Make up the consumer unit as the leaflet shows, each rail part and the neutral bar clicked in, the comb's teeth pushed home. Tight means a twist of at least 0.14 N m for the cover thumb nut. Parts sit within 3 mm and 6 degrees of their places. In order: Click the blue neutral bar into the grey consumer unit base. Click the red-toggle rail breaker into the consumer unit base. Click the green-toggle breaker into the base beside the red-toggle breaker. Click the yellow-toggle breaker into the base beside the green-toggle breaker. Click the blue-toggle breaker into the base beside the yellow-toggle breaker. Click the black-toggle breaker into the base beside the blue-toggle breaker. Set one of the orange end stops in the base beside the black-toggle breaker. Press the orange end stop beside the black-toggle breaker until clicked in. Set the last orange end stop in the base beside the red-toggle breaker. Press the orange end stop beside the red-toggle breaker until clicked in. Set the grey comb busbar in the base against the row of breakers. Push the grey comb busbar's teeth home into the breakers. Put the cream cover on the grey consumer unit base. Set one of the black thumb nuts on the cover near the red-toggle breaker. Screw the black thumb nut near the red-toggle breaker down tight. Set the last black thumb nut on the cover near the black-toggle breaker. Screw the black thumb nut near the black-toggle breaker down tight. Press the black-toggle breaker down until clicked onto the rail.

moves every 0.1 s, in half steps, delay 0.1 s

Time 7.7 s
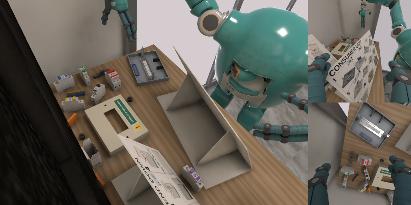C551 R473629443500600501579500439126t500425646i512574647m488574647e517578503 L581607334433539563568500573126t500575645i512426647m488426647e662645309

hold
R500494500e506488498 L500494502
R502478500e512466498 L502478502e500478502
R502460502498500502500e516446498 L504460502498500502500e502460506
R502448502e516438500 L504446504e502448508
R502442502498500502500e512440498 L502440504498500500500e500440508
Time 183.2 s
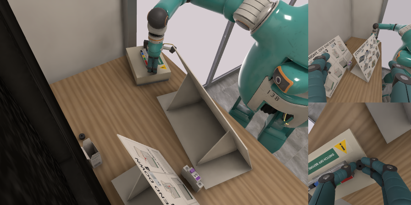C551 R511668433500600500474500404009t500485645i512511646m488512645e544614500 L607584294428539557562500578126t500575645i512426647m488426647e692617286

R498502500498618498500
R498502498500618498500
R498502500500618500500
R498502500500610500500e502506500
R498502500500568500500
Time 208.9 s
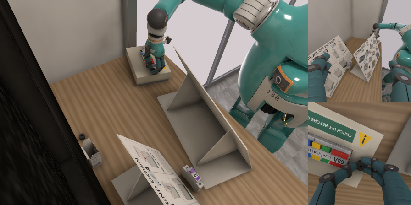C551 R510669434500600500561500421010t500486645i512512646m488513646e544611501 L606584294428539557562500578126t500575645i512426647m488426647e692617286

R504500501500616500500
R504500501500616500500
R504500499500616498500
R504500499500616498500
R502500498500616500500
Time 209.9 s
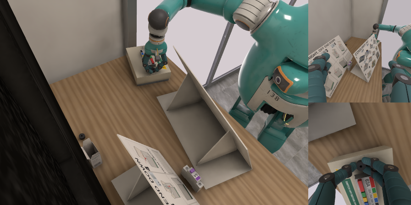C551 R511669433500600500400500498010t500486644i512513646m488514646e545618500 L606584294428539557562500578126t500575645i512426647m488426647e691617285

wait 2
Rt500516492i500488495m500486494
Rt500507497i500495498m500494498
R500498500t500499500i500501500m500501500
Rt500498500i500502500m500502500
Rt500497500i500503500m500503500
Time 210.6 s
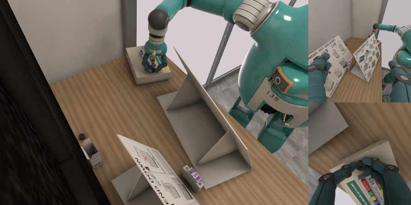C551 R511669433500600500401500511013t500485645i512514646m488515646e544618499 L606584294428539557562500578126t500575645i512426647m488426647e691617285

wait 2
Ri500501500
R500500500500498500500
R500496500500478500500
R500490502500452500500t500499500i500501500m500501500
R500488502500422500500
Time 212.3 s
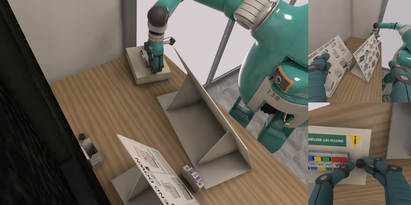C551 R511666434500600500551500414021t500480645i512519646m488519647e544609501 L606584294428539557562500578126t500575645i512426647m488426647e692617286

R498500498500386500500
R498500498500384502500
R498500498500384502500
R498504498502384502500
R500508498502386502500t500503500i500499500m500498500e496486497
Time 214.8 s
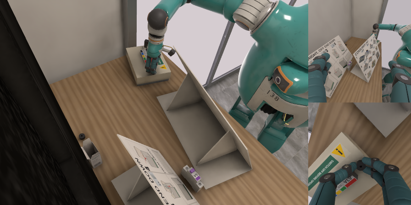C551 R511669434500600500457500410010t500486645i512513646m488513646e544614500 L606584294428539557562500578126t500575645i512426647m488426647e691617285

R502500498500564500500
R502500498500564500500
R503500496500576500500
R501500496498588498500
R501500496498594498500
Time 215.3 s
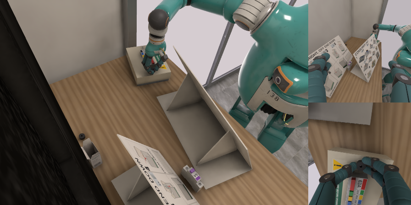C551 R511669433500600500410500456010t500486645i512513646m488514646e544617500 L606584294428539557562500578126t500575645i512426647m488426647e691617285

R500500498500596500500
R498500498500566500500i500487495m500481492
R500500502t500519491i500490496m500479491
R501500504500506500500
hold
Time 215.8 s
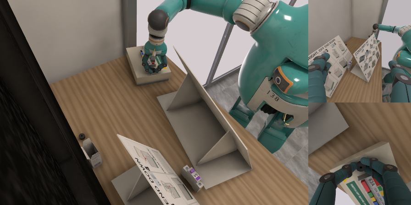C551 R511669432500600500400500510009t500487645i512510645m488516647e544620499 L606584294428539557562500578126t500575645i512426647m488426647e692617285

R500500500500500500500
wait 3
Ri500492497
Rt500509497i500496499m500490497
R501498504t500499500i500501500m500500501
R501498504500502498500t500498500i500502500m500501500
R501500504t500497499i500502499m500503499
Rt500497499i500502499m500503499
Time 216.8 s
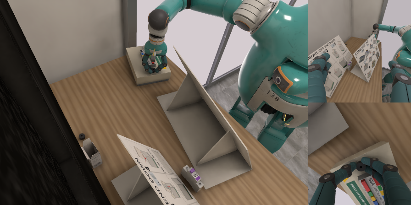C551 R511669432500600500401500510013t500485645i512512646m488518648e544620499 L606584294428539557562500578126t500575645i512426647m488426647e692617285

Rt500498500
Rm500501500
Rm500499500
R500496500500484500500
R500490502500456502500
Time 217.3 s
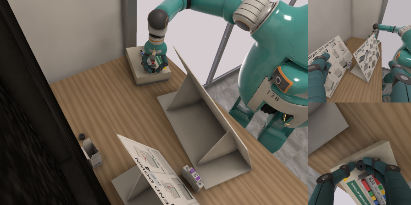C551 R511669433501600500400501509018t500482645i512515645m488520647e545620499 L606584294428539557562500578126t500575645i512426647m488426647e691617285

R500488502500436502500
R502490500500426500500
R502496500500424500500
R500504502500424500500i500502501
R498510502500430500500t500504500i500498501m500495500
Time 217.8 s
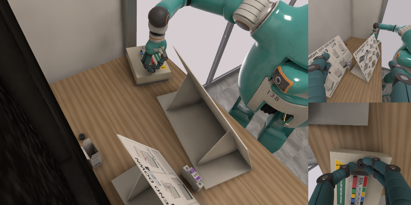C551 R511667433500600500415500448018t500482645i512515645m488519646e544617500 L606584294428539557562500578126t500575645i512426647m488426647e691617285

R498512502500438500500
R500508500i500497501
R500504500500508500500t500503499i500498499m500497499
R500504500500532500500t500511495i500491496m500492496
R500504500500538500500t500519491i500486494m500485494
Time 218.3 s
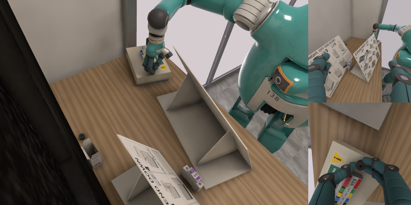C551 R511669433500600500432500427014t500484645i512514646m488516647e544616500 L607584294428539557562500578126t500575645i512426647m488426647e692617285

R502502500500540500500t500520490i500485494m500484494
R500500500500540500500
R500500500500538500500i500486494m500484494
R500500500500538500500
R500500500500528500500
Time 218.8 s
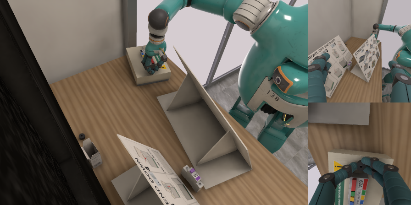C551 R511669433500600500410500456009t500487644i512512645m488515646e545618500 L607584294428539557562500578126t500575645i512426647m488426647e692617285

R500500500500514500500
hold
R498500502
Rt500517492i500489496
Rt500509496i500495498m500492497
Rt500499500i500501500m500500501
Rt500498500i500502500m500502500
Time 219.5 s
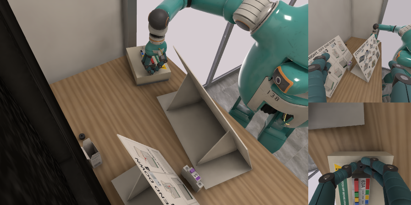C551 R511669433500600500407500464010t500486644i512511645m488516646e545619500 L607584294428539557562500578126t500575645i512426647m488426647e691617285

Rt500497500i500503500m500503500
Ri500503500
R500500502
Ri500502500
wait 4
R500478500
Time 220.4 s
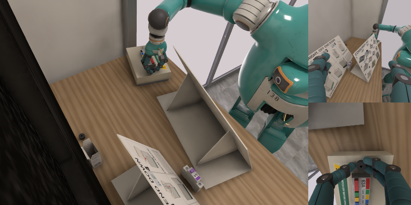C551 R511669433500600500406500465017t500483644i512515645m488519646e545619500 L606584294428539557562500578126t500575645i512426647m488426647e691617285

R498458498t500496500i500505500m500503500e490470500
R490458488501506496500t500491501i500511501m500508500e474458489
R479470474501516492500t500490501e459470472
R455490447503532493500e436468449
R436506421505546497500e420456428
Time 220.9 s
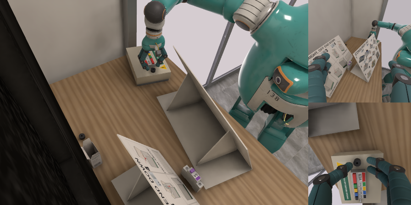C551 R508661429504600501404504473033t500475645i512525646m488525646e539612497 L606584294428539558562500578126t500575645i512426647m488426647e691617285

R426512409503558507500t500498500
R425516404497562518500
R421514401486560530500
R421516403477552536500e467490447 Le500500502
R423516404464542538500
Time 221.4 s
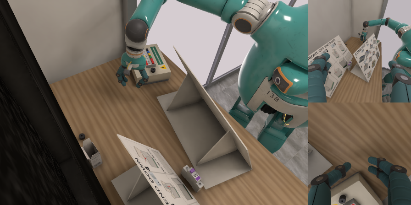C551 R487664404489599498404490527037t500472645i512526646m488527646e521598476 L606584294428539557562500578126t500575645i512426647m488426647e691617285

R421518401456530540500
R424522406452514540500
R423520404448502539500
R422520406448490537500
R425520410453480534500
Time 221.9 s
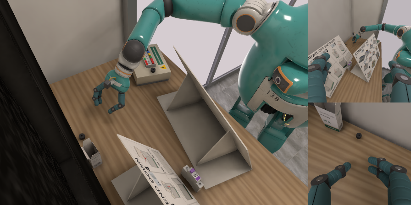C551 R464669377454581463417476551038t500472645i512527646m488527646e518614468 L606584294428539557562500578126t500575645i512426647m488426647e691617285

R439518425464476528500
R454512442475478522500
R471508462485484515500e498518477
R484506479492490509500
R494504491
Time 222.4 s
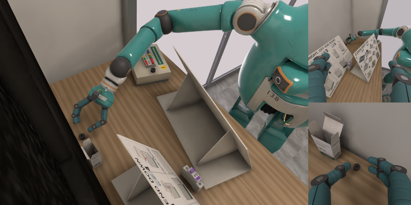C551 R450671360450559437414472542038t500472645i512527646m488527646e519629461 L606584294428539557562500578126t500575645i512426647m488426647e691617285

hold
hold
hold
R499514494500500502500
R496532487
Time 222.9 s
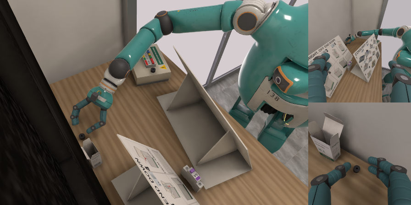C551 R450672359450558436414471542038t500472645i512527646m488527646e519630460 L606584294428539557562500578126t500575645i512426647m488426647e691617286

R492546486
R492550488
R495538493
R497520495
R498508498
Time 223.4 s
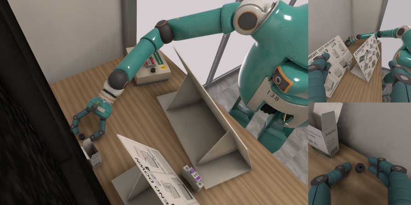C551 R449683356450557435414471542038t500472645i512527646m488527646e520636455 L606584294428539557562500578126t500575645i512426647m488426647e691617286

R500504500500500500500
hold
Rt500503500i500496500m500496500
Rt500511500i500489500m500488500
Ri500489500
Rt500507500i500493500m500493500
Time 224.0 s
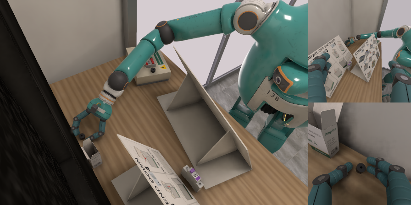C551 R449684356450557435414471542026t500478645i512521646m488521647e520637454 L606584294428539557562500578126t500575645i512426647m488426647e691617286

Ri500497499m500497499
Rt500507498i500494498m500494498
Rt500511496i500491497m500490497
Rt500511496m500491497
Rt500510496i500494498m500489496
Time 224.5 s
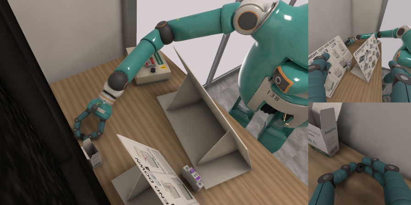C551 R449684356450557435414471542011t500486644i512511644m488517647e520637454 L606584294428539557562500578126t500575645i512426647m488426647e691617286

Rt500508497i500496499m500487496
hold
Rm500486495
Rt500508497
R500496500
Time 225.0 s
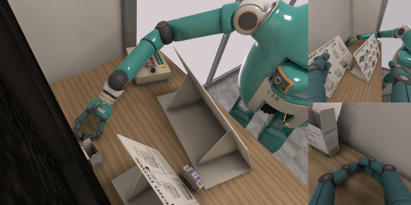C551 R449684356450557435414471542008t500487644i512506643m488517647e520637454 L606584294428539557562500578126t500575645i512426647m488426647e691617286

R500482500
R501468504498500500500
R506470522491498496500
R512480543485496495500
R519490569486492499500
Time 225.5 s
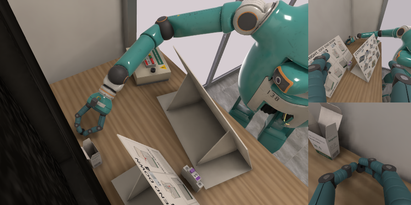C551 R449678359451555432413474542008t500487644i512506643m488517647e520634458 L606584294428539557562500578126t500575645i512426647m488426647e691617286

R524494586491492506500e518444585
R527494593502496511500e527450583
R531494591513498509500e535468574
R526494576514504503500e535482560
R519498561511508498500
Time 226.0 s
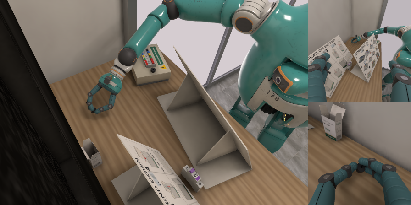C551 R457676383451553431413470538008t500487644i512506643m488517647e527623479 L607584294428539557562500578126t500575645i512426647m488426647e691617285

R511500539505506495500
R506500520501504494500
R503500507
Rm500485494
hold
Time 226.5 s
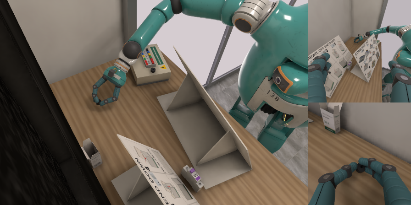C551 R459676390450557435414471541008t500487644i512506643m488517647e531620486 L606584294428539557562500578126t500575645i512426647m488426647e691617285

hold
R500516500507502503500
R502530500513504505500
R502532500
R500528500504500501500
